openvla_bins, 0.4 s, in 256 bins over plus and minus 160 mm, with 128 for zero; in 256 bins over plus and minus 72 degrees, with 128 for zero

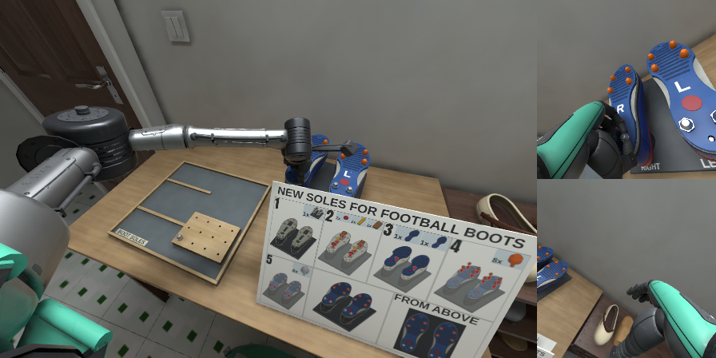R 463 -156 139, 3 71 70, 34 -67 66, 96, tips 15 -12 123, 21 106 124, 4 106 125, -13 107 122, -28 104 102. L 93 -7 600, 3 71 70, -16 70 -70, 3, tips 18 -33 106, 18 -60 108, 7 -44 65, -9 -41 58, -21 -41 52. Base. Head 20 39. Camera 555, -4 -71 -70

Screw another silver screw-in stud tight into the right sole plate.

128 128 128 128 128 128 255 128 128 128 128 128 128 128 128 128 128 128 128 128 128 128 128 128 128 131 180 179 0 128 128 128 128 128 128 128 127 127 127 127 127 128 127 127 128 128 128 128 128
